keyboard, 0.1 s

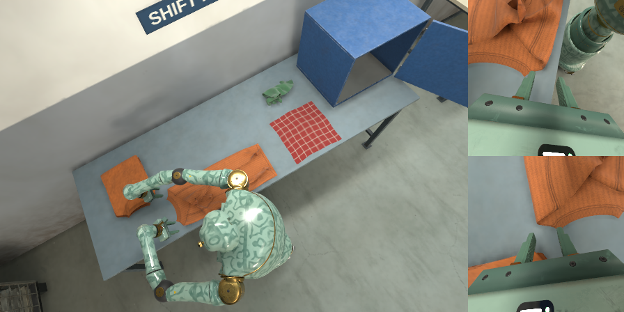R -622 1465 395, 39 90 20, 48 -1 -88, 43. L -501 1455 185, 44 87 23, 47 0 -88, 43. Base. Camera 1547, -10 92 39, 99 11 0

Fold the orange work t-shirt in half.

R> d6 f13 w3 i1 l2 L> d1 f14 w9 l1
